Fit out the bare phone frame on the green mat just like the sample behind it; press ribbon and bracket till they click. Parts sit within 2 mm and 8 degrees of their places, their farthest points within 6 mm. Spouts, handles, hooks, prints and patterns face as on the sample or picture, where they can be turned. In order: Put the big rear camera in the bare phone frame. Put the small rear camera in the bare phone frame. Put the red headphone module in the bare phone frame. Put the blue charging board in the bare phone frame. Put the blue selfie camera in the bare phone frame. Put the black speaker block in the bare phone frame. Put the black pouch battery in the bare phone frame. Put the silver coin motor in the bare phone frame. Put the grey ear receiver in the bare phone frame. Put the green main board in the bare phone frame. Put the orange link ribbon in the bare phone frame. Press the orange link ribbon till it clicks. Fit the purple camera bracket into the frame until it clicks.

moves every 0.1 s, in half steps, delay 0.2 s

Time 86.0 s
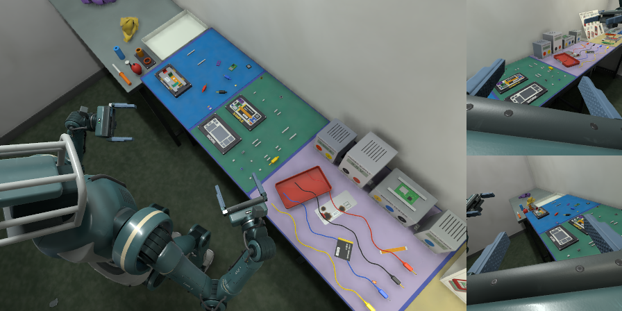C565 R478704320465508594594507534110e456753237 L387705380600507496494530405110e293760357

hold
L506500496
L519502491
L537510480
L556522471
L560546469
L552572475
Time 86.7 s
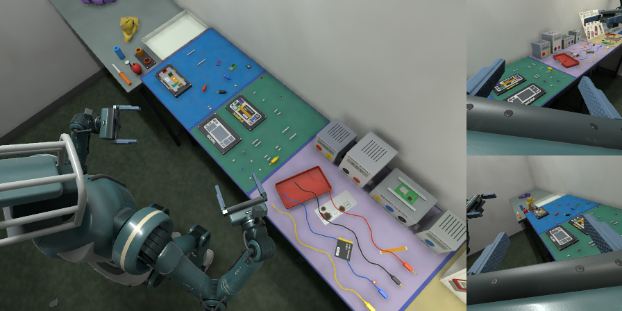C565 R478704320465508594594507534110e456753237 L393707377600507496494530405110e295760357

L527590487
L498598502
L471588514e441496439
L450566525e441488453
L446542527
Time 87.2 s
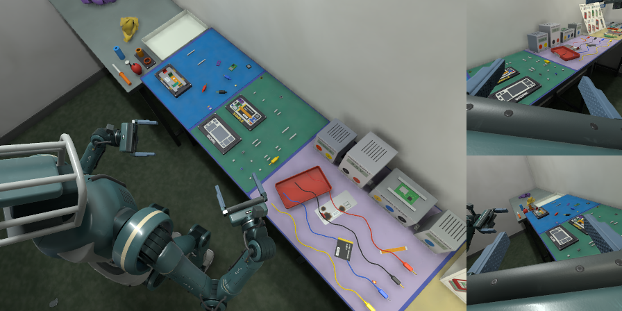C565 R478704320465508594594507534110e456753237 L400728373600507496494530405110e294765344

L450522525
L465510518
L477504513
L490502505
hold
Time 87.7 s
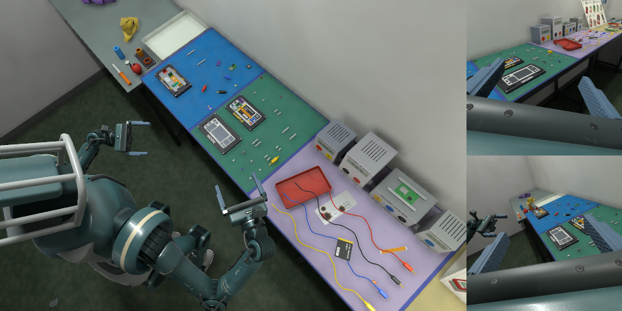C565 R478704320465508593594507534110e456753237 L388736379600507496494530405110e282762336

hold
L500498500
B503501496
B510503487
B520505473
B531507460
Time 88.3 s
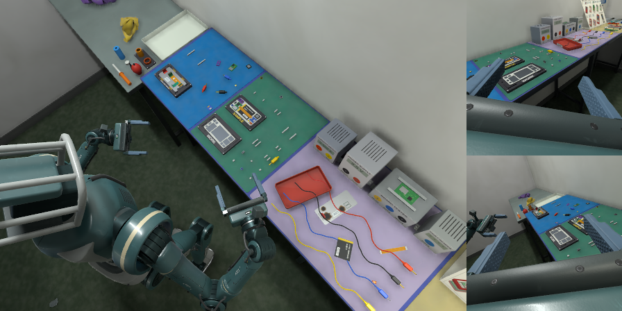C565 R479704320466508594594507533110e456753237 L388736380600507495493530405110e282762336

B540510448
L502502502 B547511439
B553512431
B557512426
B559513423
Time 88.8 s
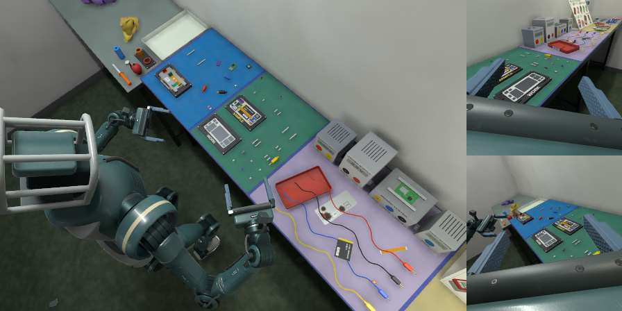C565 R488704318483508598598507516110e451753240 L409736394597507478477530407110e295762365

B559512423
B557512426
B553511430
B548511437
B540509447
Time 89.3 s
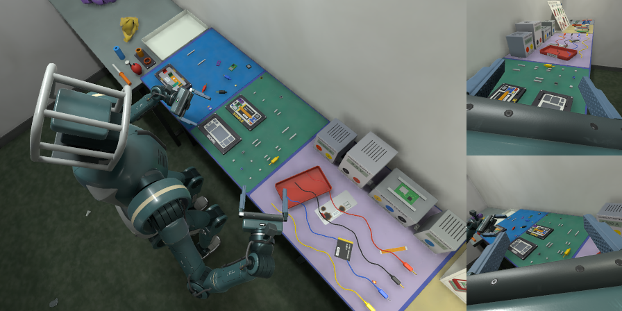C565 R502704313511508599599507488110e445753247 L448736407587507452452530418110e329762411

B532508458
B522506471
B512503484
hold
hold
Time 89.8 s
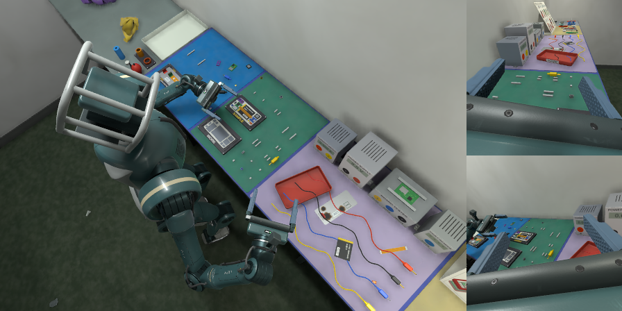C565 R510704308527508596596507473110e442753253 L471736409578507438439530426110e358762435

hold
hold
hold
hold
L504502502502498504500
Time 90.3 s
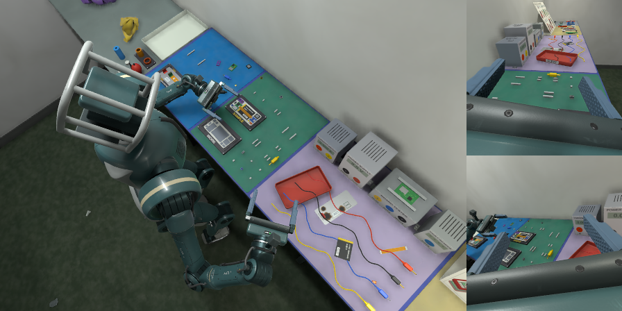C565 R509704307527508596596507472110e442753253 L471736409578507438439530427110e359762435

L508502504506496508460
L514504507509494515460
L519508511513490521460
L525510513514488527460
L527512516516486531464
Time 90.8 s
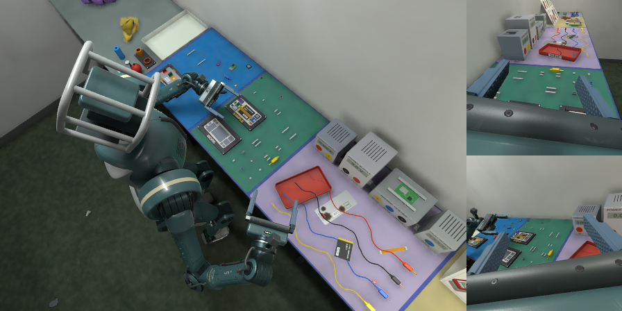C565 R509704307527508596596507472110e442753253 L473737410579516441439528426094e361761439

L531512518516484531500
L531512520514484531500
L531514520512482531500
L533516522512482533500
L535516522512480533500
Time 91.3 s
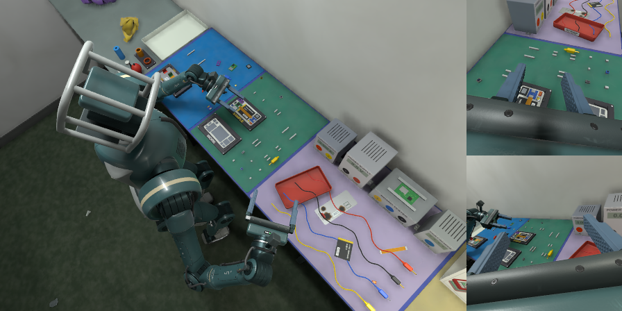C565 R509704307527508596596507472110e442753253 L480739414578543454442523422054e375757449

L537514524510480531500
L539516524508478529500
L540518528506476528500
L544520531505472526500
L548522533503470522500
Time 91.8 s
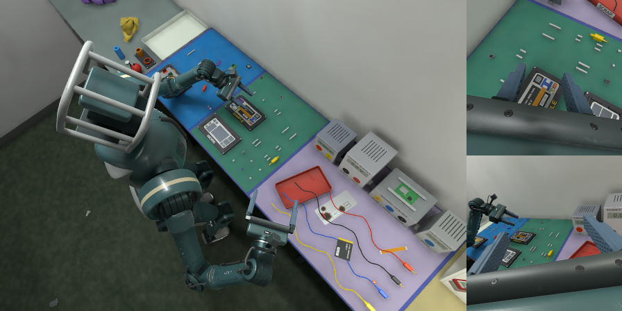C565 R509704307527508596596507472110e442753253 L490744420569567473451516414054e396753453

L552526535499468516500e551494481
L556528539497466512500e543498476
L558530539496464504500
L558530541494464498500
L556530541495464490500
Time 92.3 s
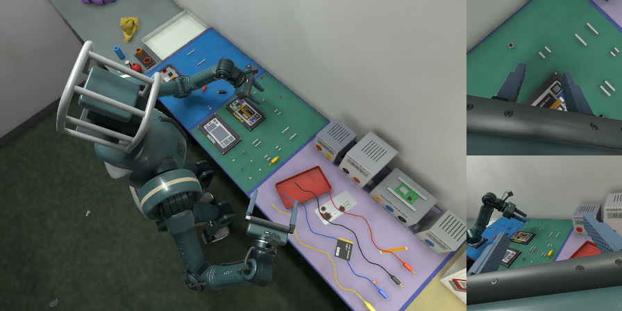C565 R509704307527508596596507472110e442753253 L504751431560580493478508403054e411750450

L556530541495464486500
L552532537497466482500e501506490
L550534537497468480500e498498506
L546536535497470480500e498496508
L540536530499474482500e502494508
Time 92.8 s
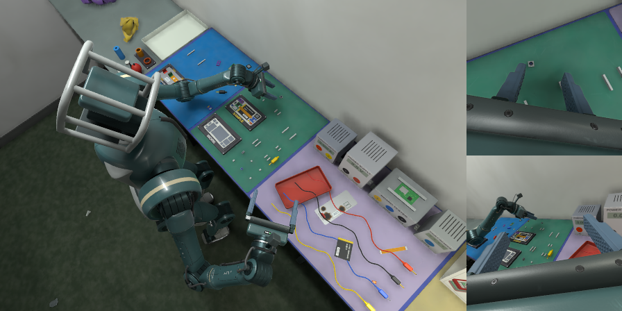C565 R509704307527508596596507472110e442753253 L519759441567573510510505401054e415751445

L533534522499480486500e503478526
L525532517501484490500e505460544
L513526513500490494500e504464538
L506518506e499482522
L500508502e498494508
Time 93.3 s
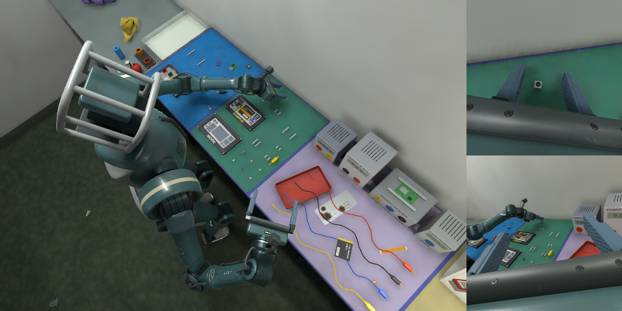C565 R509704307527508596596507472110e442753253 L527768447572565523529501404054e416746451

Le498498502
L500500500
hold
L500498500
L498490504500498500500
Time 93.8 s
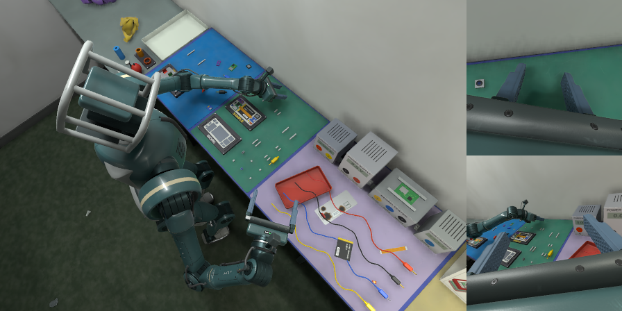C565 R509704307527508596596507472110e442753253 L528770448573564524531501405054e416744454

L493482514498494500500
L482478533498486504500
L471482550498478506500
L469492558498476508500
L469502558496476508500e489484521
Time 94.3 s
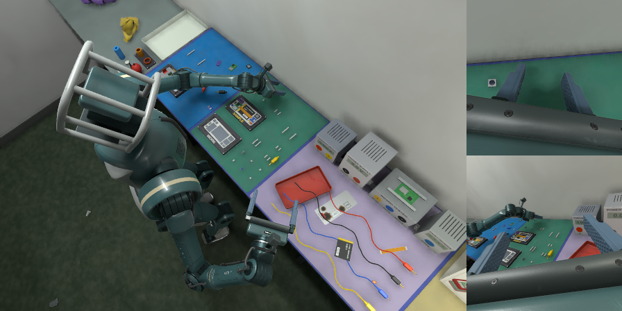C565 R509704307527508596596507472110e442753253 L525766453570566529538500407054e416743455

L473512551496480506500e491480526
L478518537498484504500e491488518
L489518521500490502500
L495512510500496502500
L498508502
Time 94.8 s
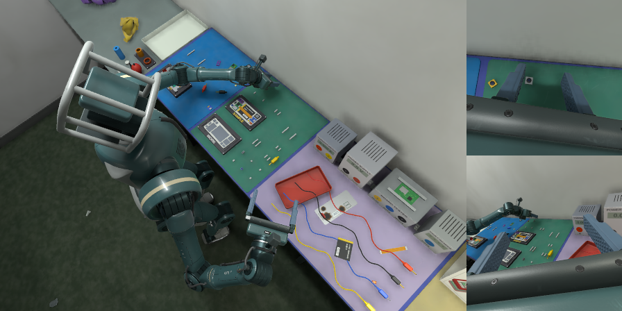C565 R509704307527508596596507472110e442753253 L518768465560570538554500416054e413740460

hold
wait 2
L500502502500500500466
L500504504500498500500
L498506506
L496508506500498500500
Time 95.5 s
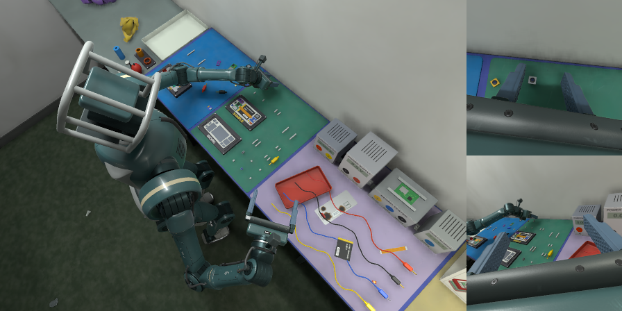C565 R509704307527508596596507472110e442753253 L518770466559570539554501416054e413740460

L496508506500496500500
L496508506
L498508506500498500500
L496508508500498500500
L496508506500496500500
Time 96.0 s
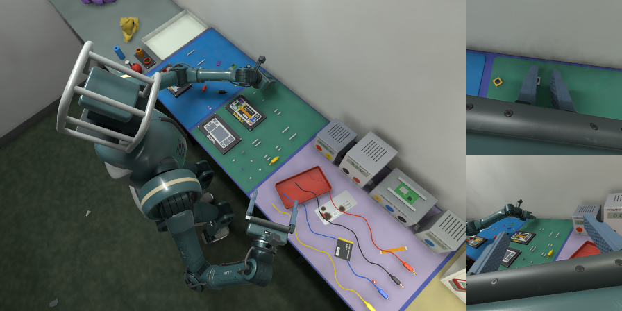C565 R509704307527508596596507472110e442753253 L517771468558570540556500417020e412740460

L496508506e498496504
L498508504500498500500e498494506
L498508504e498494504
L500510498e498498502
L500510498e500498502
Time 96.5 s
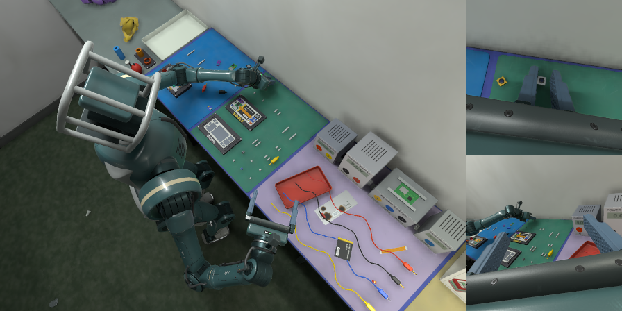C565 R509704307527508596596507472110e442753253 L516774469557570542558501419020e411740460

L500510500e500500502
L500510500e500498502
L500510500e500498502
L500508500e500498502
L500500500e500500500
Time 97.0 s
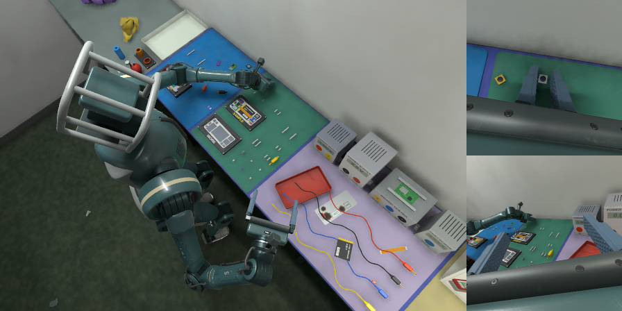C565 R509704307527508596596507472110e442753253 L516776469557570542558500419020e411740461

hold
hold
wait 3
L500498500
L500496500
hold
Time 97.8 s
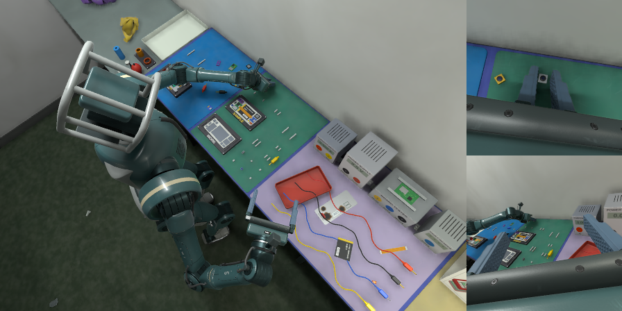C565 R509704307527508596596507472110e442753253 L516777469557570542559500419020e411739461

hold
L500500502500500500490
hold
L500500500
hold
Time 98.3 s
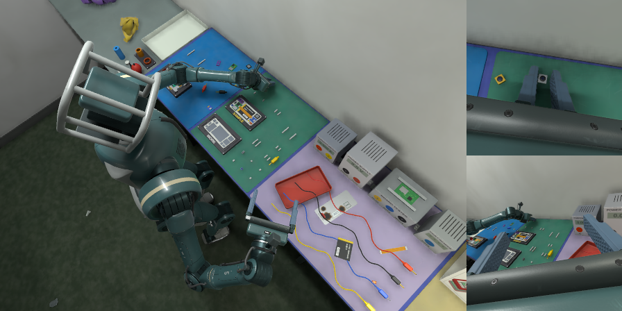C565 R509704307527508596596507472110e442753253 L516776469557570542559500419020e411739461

L498498498
R496500508498496500500 L494490496500504500497
R491500516496490500460 L486478491500508500497
R482508529492482502460 L473472480500518500497
R476518541488474501460 L458470468500528500497
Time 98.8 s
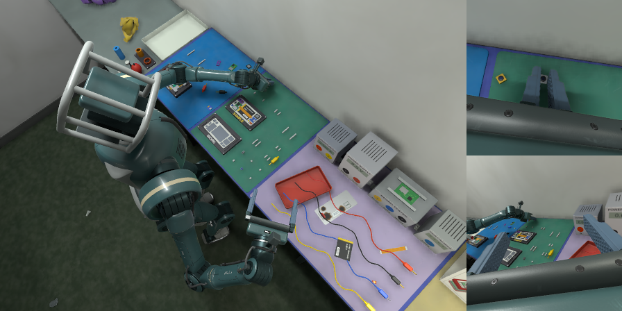C565 R509704308525509596596507474108e442753253 L515775469558570541557500418012e411739461

R467528552484468499460 L448474461500534500497
R465534556484466499463 L442478457500538500497
R465540558482464499500 L441482453498540500497
R465544556482464497500 L439486452498540500497
R465548556482464495500 L439490452500540500497
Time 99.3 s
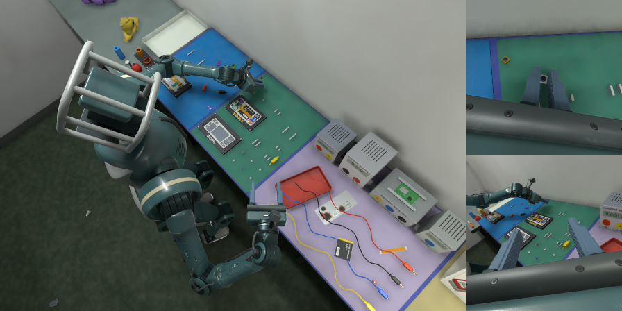C565 R501710320499521598600506499063e448749250 L503768459567570523532501405012e397735469

R465550556484466495500 L438492454500540500497
R465552556484464493500 L438492454500542502497
R465554556484464493500 L438494454500542502497
R465560554484466493500 L441494453498540500497
R465564554486466491500 L440496455498540500497
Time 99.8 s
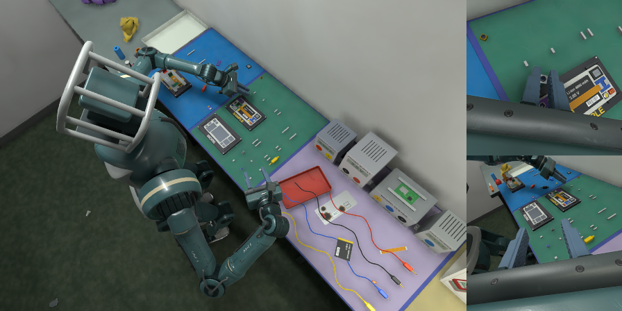C565 R491723336469536588595503532049e457745249 L486765447571571497495501400012e379726475

R465570554487464489500 L438498454500540500497
R465576554487464489500 L438500454500540500497
R467586554489466489500 L437502452500540502497
R467594550491468489500 L436502454500540502497
R474592541492474492500 L438504454500540500505
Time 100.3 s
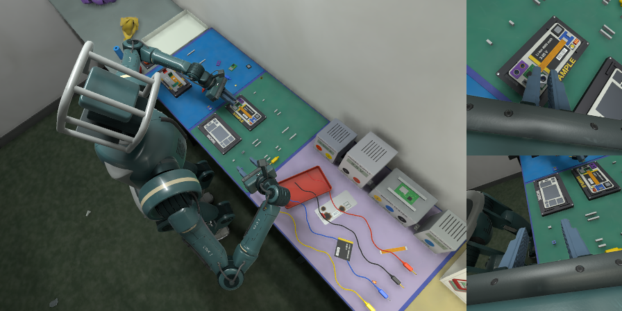C565 R482742350446549569579501561049e470743255 L470764434565571472460501408012e367715478

R480586529492480492500 L438508454500540500500
R489572517496488494500e491524526 L442512457500538500500
R493558510 L448514461498534500500
R496540504498498500500 L458518470500528500500
R500522502 L469520476500522500500
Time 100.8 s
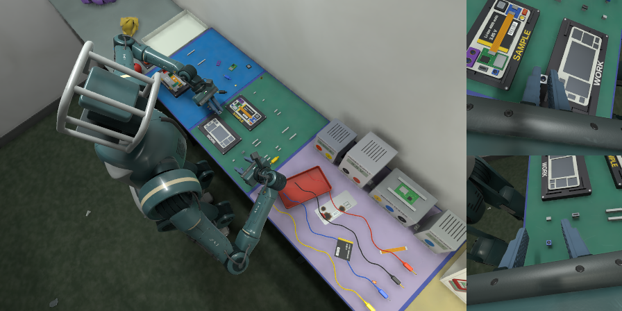C565 R476764358438556555566500575049e472751266 L454766423552571452431500427012e360708478

R502508500 L483520487500512500500
L490516493500506500500
L496510498
hold
hold
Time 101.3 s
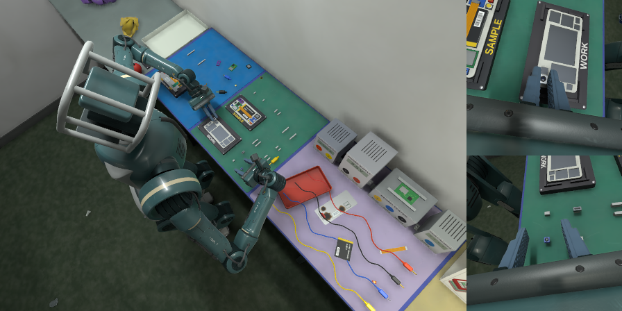C565 R476768359438557554566500575049e471752267 L448770418544571445422500438012e358709477

hold
L500500500
L500504498
L500508498
L500508498
L500508498
L500508498
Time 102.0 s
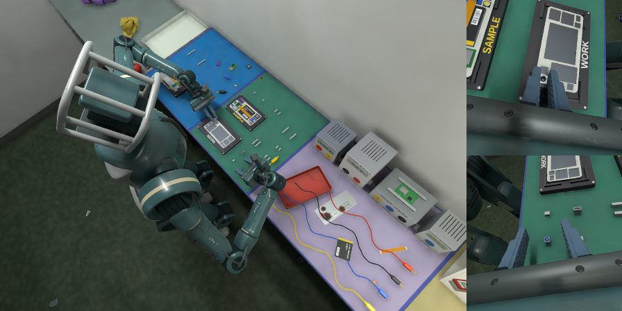C565 R476768359438557554566500575049e471752267 L448772418544571445422500438012e359710477

L500506500
L500506500
L500500500
hold
hold
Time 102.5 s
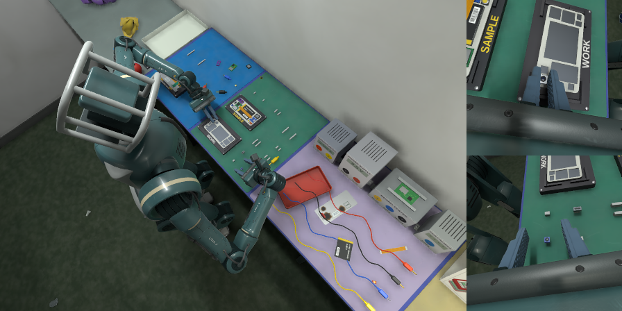C565 R476768359438557554566500575049e471752267 L448773418545570445422501438012e359710477

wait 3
L500500500500500500510
L500500502500500500505
hold
L500500500
L502496502
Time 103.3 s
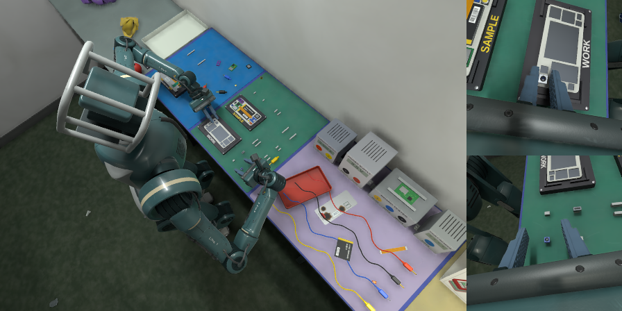C565 R476768359438557554566500575049e471752267 L448773418544571445422500438017e359710477

L506486506500498500500
L517476517498494500516
L536470536498488498500
L553470555496482498500
L568476570496476496500
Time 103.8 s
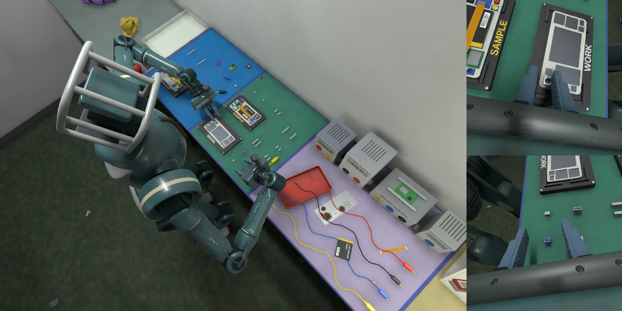C565 R476768359438557554566500575049e471752267 L451769420546570446424500435027e359709477

L574482576496474496500
L576486578496472494500
L578490581496472494500
L578494581496472494500
L578498581496472494500
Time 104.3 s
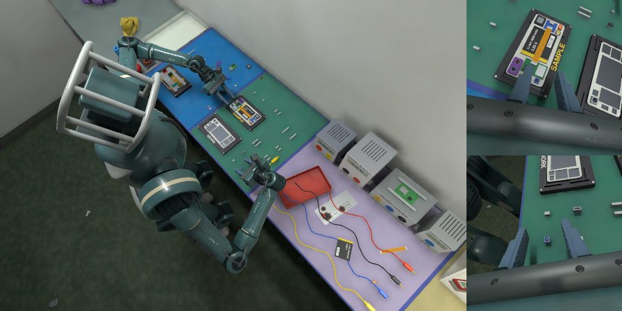C565 R476768359438557554566500575049e471752267 L469764440560566455440500420033e363712478

L576502580498472494500
L578504581498472494500
L578508581498472494500
L574514576498472494500
L566518570500474494500e550518495
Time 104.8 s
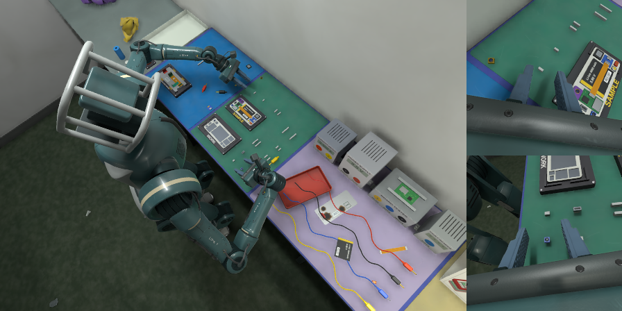C565 R476768359438557554566500575049e471752267 L490764461573561470462500408033e374719478

L555522559500480496500
L542526544500484496500
L526526530500488496500
L513520515
L506514506
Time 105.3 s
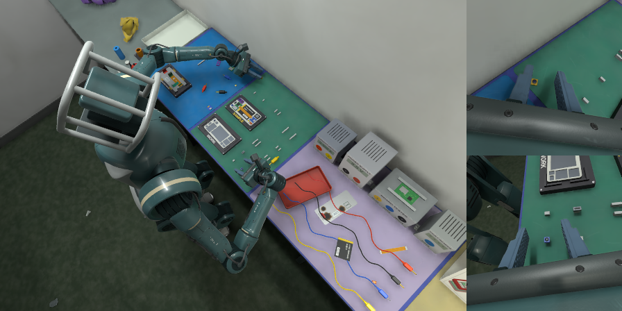C565 R476768359438557554566500575049e471752267 L504769477580558484480500402033e386725476

hold
hold
hold
L498510502500498500485
L498520502
L498522502
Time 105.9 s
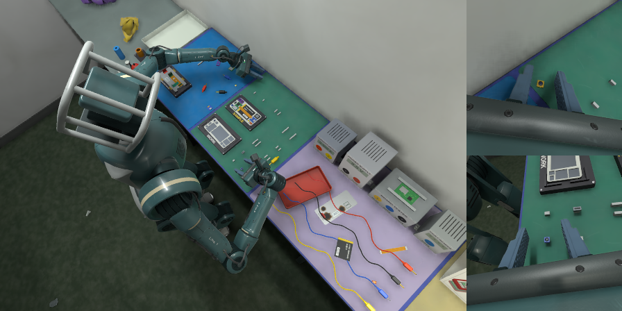C565 R476768359438557554566500575049e471752267 L505772478581557485482501402033e388727475

L500514500
L502510500
L502508500
L500506500
hold
